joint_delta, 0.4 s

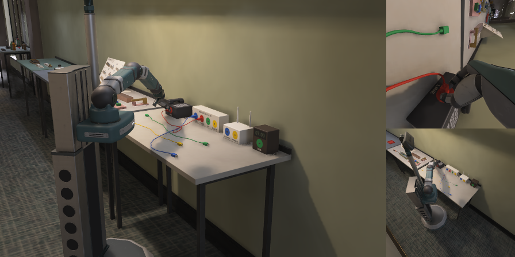R joints -85 71 50 9 -66, 157 813 55, 59 41 -70, -66 74 -13, 7, tips 18 32 124, 16 64 125, 7 45 62. Torso joints 659. Base. Camera 780 -1649 683, -17 94 -29, 98 18 0

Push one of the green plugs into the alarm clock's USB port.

R500500503493501510t497491500i499505500m500499510 B500500501
